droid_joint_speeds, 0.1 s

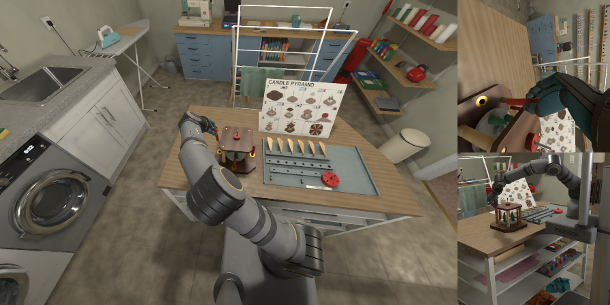R joints -83 48 -54 84 -8 42 28, 501 287 175, 12 -49 -86, 97 24 1, 8, tips 13 29 104, 20 49 106, 6 50 105. Torso joints 587. Base. Camera 11 168 709, 58 6 -81, 11 -99 0

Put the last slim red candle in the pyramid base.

[-0.03, 0.35, -0.01, 0.21, 0.22, -0.40, 0.10, 1.00, 0.000, 0.000, 0.000, 0.000, 0.000, 0.000, 0.000, 0.000, 0.000, -0.001, 0.000, 0.000, 0.00]
